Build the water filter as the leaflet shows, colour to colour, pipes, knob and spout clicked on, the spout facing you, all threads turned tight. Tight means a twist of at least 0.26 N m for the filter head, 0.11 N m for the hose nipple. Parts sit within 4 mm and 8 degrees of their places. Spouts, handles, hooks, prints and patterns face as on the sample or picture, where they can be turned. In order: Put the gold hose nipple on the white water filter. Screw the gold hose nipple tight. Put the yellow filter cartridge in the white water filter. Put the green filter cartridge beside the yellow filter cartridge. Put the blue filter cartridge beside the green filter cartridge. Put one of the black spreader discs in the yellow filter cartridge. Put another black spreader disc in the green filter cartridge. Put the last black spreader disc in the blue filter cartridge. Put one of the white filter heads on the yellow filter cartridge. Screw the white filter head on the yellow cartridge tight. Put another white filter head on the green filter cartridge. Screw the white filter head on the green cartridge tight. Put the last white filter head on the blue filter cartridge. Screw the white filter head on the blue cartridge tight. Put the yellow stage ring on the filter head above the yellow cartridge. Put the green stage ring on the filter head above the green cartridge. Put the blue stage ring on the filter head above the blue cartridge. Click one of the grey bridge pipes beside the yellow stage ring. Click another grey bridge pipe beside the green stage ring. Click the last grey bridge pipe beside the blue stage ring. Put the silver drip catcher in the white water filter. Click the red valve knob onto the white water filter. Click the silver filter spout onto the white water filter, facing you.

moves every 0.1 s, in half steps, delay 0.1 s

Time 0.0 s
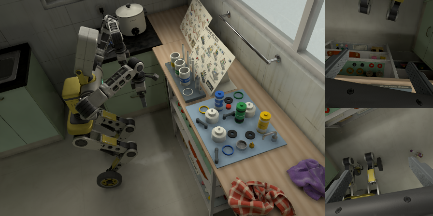C547 R444728480500600500512500401110e389692437 L413732551500600500488500599110e391690619

hold
R500498500 L500498500
R500490500e500490500 L500490500e500490500
R500478500e500478500 L500478500e500478500
R500468500e500466500 L500468500e500466500
R500460500e500460500 L500460500e500460500
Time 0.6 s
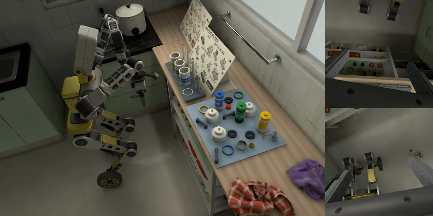C547 R444725480500600500512500401110e389687437 L413729551500600500488500599110e391686619

R500452500e501456502 L500452500e499456498
R500448500e500456504 L500446500e499456498
R500454500e499458503 L500452500e499458498
R500458500e500460500 L500460500e500460500
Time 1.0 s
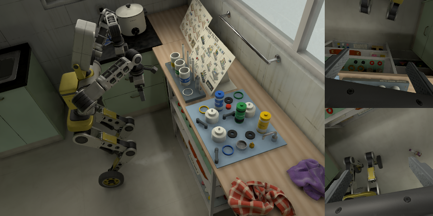C547 R444714480500600500512500401110e389678438 L413718551500600500488500599110e391676619

R500462500e499460498 L500464500e501460502
R500462500e499460498 L500462500e501460502
R500460500e500460500 L500458500e500460500
R500460500e500460500 L500460500e500460500
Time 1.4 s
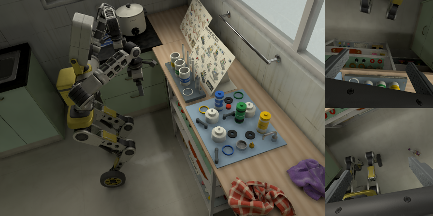C547 R444705480500600500512500401110e389669438 L413710551500600500488500599110e391667619

R500458500e500458500 L500460500e500460500
R500460500e500460500 L500462500e500460500
R500460500e500460500 L500460500e500460500
R500462500e500460500 L500462500e500460500
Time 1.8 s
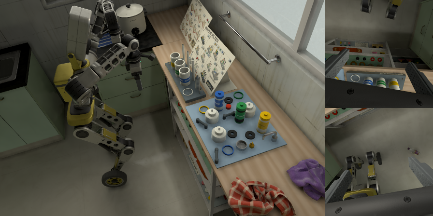C547 R444696480500600500512500401110e389660438 L413701551500600500488500599110e391659619

R500462500e500460500 L500460500e500460500
R500462500e500460500 L500460500e500460500
R500458500e500460500 L500458500e500460500
R500460500e500460500 L500462500e500460500
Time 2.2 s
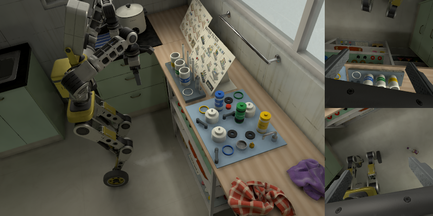C547 R444688480500600500512500401110e389651438 L413692551500600500488500599110e391650619

R500460500e500460500 L500462500e500460500
R500462500e502460499 L500462500e500460500
R500462500e502460499 L500460500e500460500
R500466500e501462497 L500466500e501460502
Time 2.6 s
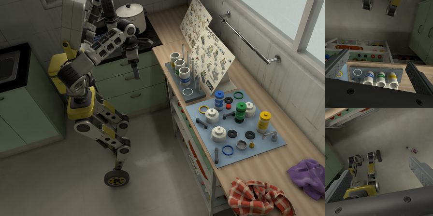C547 R444679480500600500512500401110e389643438 L413683551500600500488500599110e391641619

R500474500e500466496 L500474500e502466503
R500486500e501480497 L500486500e501478502
hold
hold
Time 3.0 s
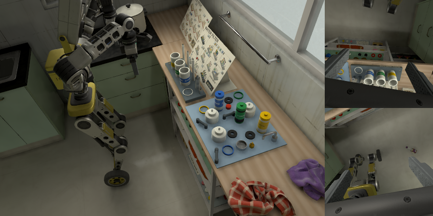C547 R444674480500600500512500401110e389638437 L413679551500600500488500599110e391636619

hold
hold
hold
B500500499
B500500493
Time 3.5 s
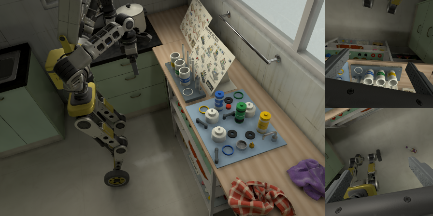C547 R444674480500600500512500401110e389638437 L413679551500600500488500599110e391636619

B500500483
B500500472
B500500463
R499500498 B500500454
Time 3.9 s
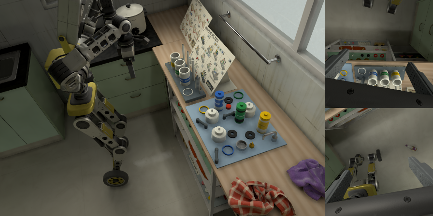C547 R439674472500600500504500400110e381638434 L414679546500600500496500600110e397636615

R499500498 B500500446
L501500497 B500500439
R499500498 B500500433
B500500427
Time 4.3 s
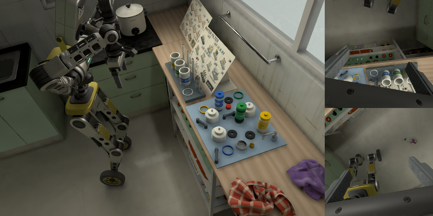C547 R426674456500600500486500401110e362638429 L415679533500600500514500599110e411636604

B500500424
B500500421
B500500420
B500500420
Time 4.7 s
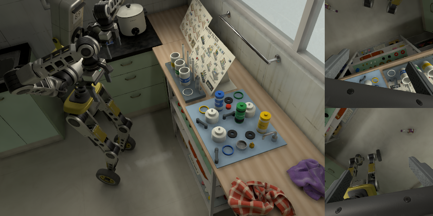C547 R405674439500600500463501407110e336638428 L412679517500600500537500593110e425636586

B500500422
B500500424
B500500428
B500500433
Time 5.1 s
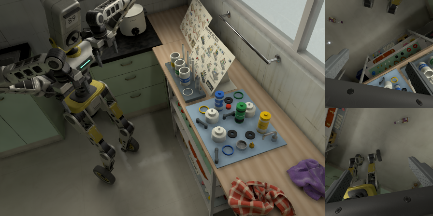C547 R381674427501600500443501418110e312638433 L406679502500600500557500582110e435636566

B500500440
B500500447
B500500455
L501500502 B500500464
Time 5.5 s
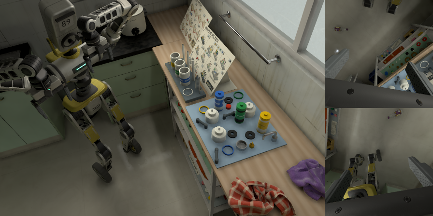C547 R363674423501600500430501429110e295638439 L399679492500600500570500572110e439636551

B500500474
B500500484
R503500501
B504500499
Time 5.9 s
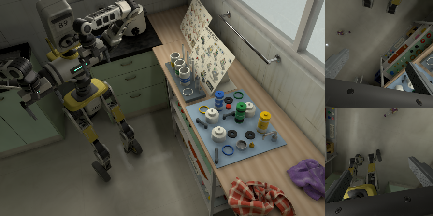C547 R357674422501600500426500433110e290638442 L397679489500600500574500568110e440636546

B511500500
L503500498 B519500500
B527500500
B535500500
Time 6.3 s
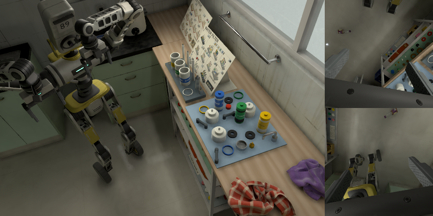C547 R361674418501600500426500432110e293638439 L401679485500600500574500568110e443636543

B542500500
B548500500
B553500500
R502500499 B558500500
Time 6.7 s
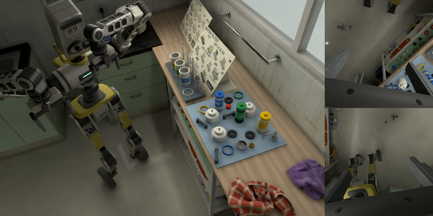C547 R376674402501600500426500432110e309638422 L416679469500600500574500568110e459636526

L500500500 B563500500
B566500500
B569500500
B570500500
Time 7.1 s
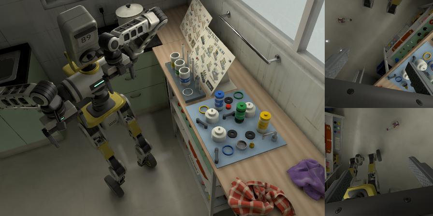C547 R395674381500600500426500432110e329638401 L435679448500600500574500568110e478636505

B571500500
B571500500
B570500500
B568500500
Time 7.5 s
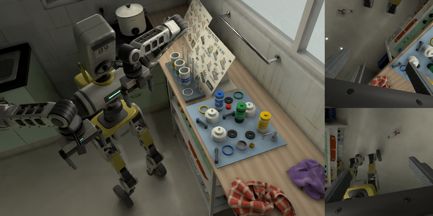C547 R414674361500600500426500432110e345638384 L454679428500600500574500568110e494636488

B565500500
B561500500
B557500500
B552500500
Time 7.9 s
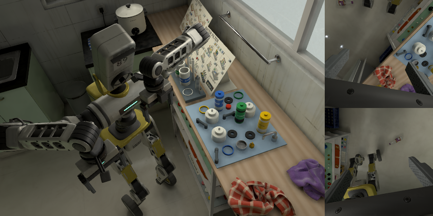C547 R435674338500600500426500432110e368638358 L475679405500600500574500568110e517636462

B546500500
B540500500
B533500500
B525500500
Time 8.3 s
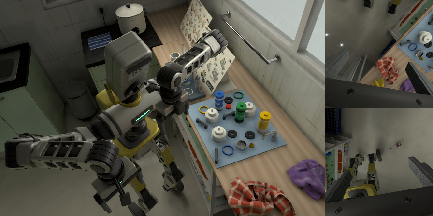C547 R447674324500600500426500432110e380638345 L487679392500600500574500568110e529636449

B517500500
B509500500
B503500503
B500500512
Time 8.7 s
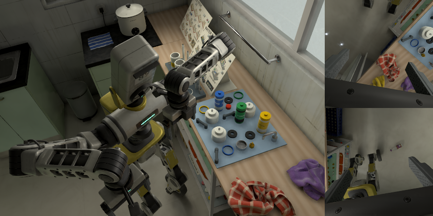C547 R451674321500600500426500432110e384638341 L490679388500600500573500568110e533636445

B500500526
B500500540
R504500500 L503500501 B500500552
B500500562
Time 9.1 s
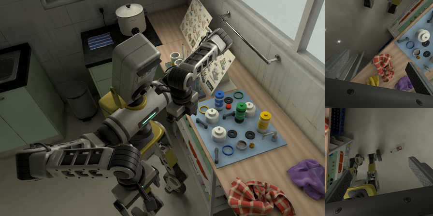C547 R463674323500600500434500425110e394638336 L495679395500600500565500576110e531636456

L501500502 B500500569
B501500572
B501500573
B500500571
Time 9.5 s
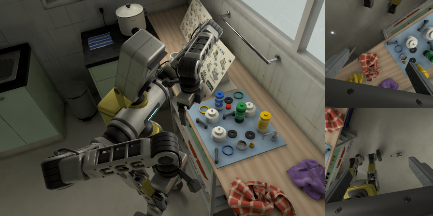C547 R487674331500600500452500412110e417638329 L503679408500600500548500588110e524636475

B500500566
B500500558
B500500547
B500500534
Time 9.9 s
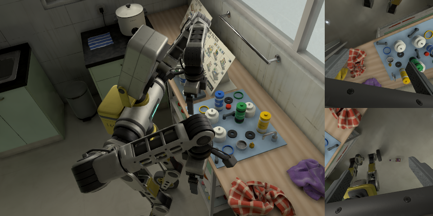C547 R503674341500600500467500406110e432638327 L506679419500600500533500594110e517636488

B500500521
L499500498
R498500497
hold
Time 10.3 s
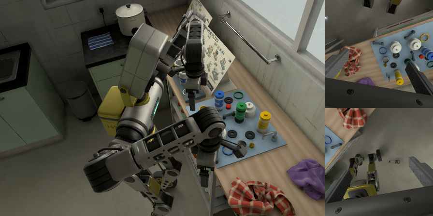C547 R507674344500600500472500404110e440638327 L507679422500600500528500596110e513636493

hold
L500500500
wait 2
L505506501500496500500
L513512502500492500500
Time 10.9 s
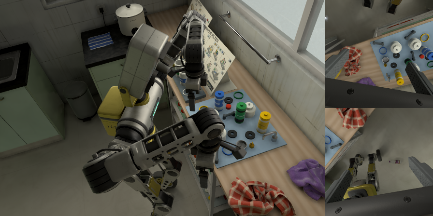C547 R507674344500600500472500404110e440638327 L507679422500600500528500596110e513636493

L523522503500484500500
L532532503500476500500
L542542506500468500500
L548546507500464500500
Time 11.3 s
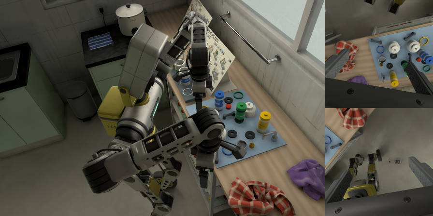C547 R507674344500600500472500404110e440638327 L513686423500600500510500600110e516639495

L550548506500464500500e509512508
L551550505500464500500e508510507
L551550505499464498500
L550548506499464498500
